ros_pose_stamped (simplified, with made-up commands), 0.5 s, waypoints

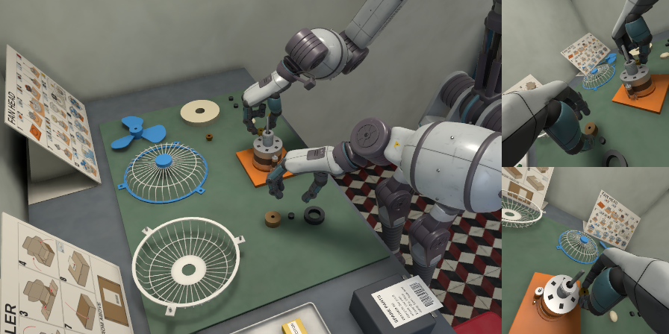R 552 -171 109, 0 1 -100, 93 -37 0, 5, tips 20 40 153, 24 77 154, 9 54 83. L 582 84 103, 17 -12 -98, -82 53 -21, 44, tips 21 -26 153, 34 -90 154, 9 -90 154. Base. Camera 943 701 844, -28 -68 -68, -92 40 -2
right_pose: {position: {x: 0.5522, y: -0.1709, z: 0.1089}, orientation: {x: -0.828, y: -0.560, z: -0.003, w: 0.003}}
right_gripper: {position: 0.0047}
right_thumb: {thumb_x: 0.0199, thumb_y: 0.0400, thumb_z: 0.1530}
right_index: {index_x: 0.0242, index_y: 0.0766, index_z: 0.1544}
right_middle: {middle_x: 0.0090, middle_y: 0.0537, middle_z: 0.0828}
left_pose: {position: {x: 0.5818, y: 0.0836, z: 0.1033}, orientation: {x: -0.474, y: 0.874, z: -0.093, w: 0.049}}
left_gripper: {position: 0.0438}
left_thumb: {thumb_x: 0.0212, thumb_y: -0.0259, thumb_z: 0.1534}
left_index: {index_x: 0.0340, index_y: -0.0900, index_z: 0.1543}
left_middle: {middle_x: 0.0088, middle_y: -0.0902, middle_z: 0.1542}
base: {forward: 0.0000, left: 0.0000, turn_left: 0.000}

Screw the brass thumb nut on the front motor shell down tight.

right_pose: {position: {x: 0.5529, y: -0.1701, z: 0.1085}, orientation: {x: -0.773, y: -0.634, z: -0.003, w: 0.003}}
right_gripper: {position: 0.0064}
right_thumb: {thumb_x: 0.0177, thumb_y: 0.0388, thumb_z: 0.1531}
right_index: {index_x: 0.0238, index_y: 0.0780, index_z: 0.1541}
right_middle: {middle_x: 0.0090, middle_y: 0.0536, middle_z: 0.0850}
left_pose: {position: {x: 0.5818, y: 0.0840, z: 0.1029}, orientation: {x: -0.474, y: 0.874, z: -0.092, w: 0.048}}
left_gripper: {position: 0.0437}
left_thumb: {thumb_x: 0.0211, thumb_y: -0.0259, thumb_z: 0.1534}
left_middle: {middle_x: 0.0088, middle_y: -0.0901, middle_z: 0.1542}
base: {forward: 0.0000, left: 0.0001, turn_left: 0.000}
